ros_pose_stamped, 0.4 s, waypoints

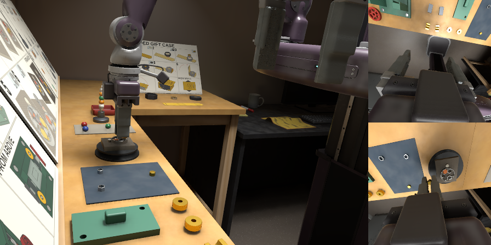R 470 -179 79, 0 1 -100, 3 -100 -1, 11. L 357 210 287, 0 0 -100, 0 -100 0, 94. Base. Camera 600 475 304, -39 -88 -28, -92 37 10
right_pose: {position: {x: 0.4699, y: -0.1788, z: 0.0787}, orientation: {x: -1.000, y: -0.017, z: 0.001, w: 0.003}}
right_gripper: {position: 0.0114}
left_pose: {position: {x: 0.3566, y: 0.2099, z: 0.2872}, orientation: {x: 1.000, y: 0.000, z: -0.001, w: 0.001}}
left_gripper: {position: 0.0940}
base: {forward: 0.0000, left: 0.0000, turn_left: 0.000}

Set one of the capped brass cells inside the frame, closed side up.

right_pose: {position: {x: 0.4598, y: -0.2242, z: 0.0620}, orientation: {x: -1.000, y: -0.002, z: 0.004, w: 0.002}}
right_gripper: {position: 0.0074}
left_pose: {position: {x: 0.3568, y: 0.2092, z: 0.2872}, orientation: {x: 1.000, y: 0.000, z: -0.001, w: 0.000}}
base: {forward: 0.0002, left: 0.0001, turn_left: 0.000}
